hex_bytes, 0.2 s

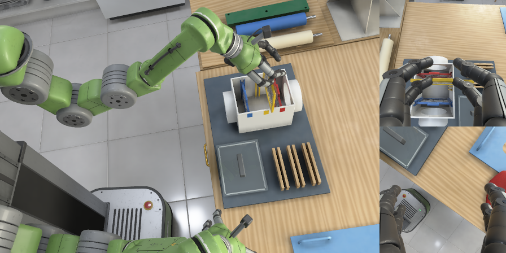R -33 906 159, 20 94 28, 68 7 -73, 126, tips 18 -74 147, 18 74 147, -18 74 147, -18 -74 147. L 96 791 569, 65 76 7, 11 -1 -99, 30, tips 18 23 147, 18 -23 147, -18 -24 147, -18 24 147. Base. Camera 1064, -14 88 46, 99 16 0

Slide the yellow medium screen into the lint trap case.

8027FC8008008008000008008008008008008008008008008008008007A971C7BB800800800C2B80080080080080080080080D802800800800800800800
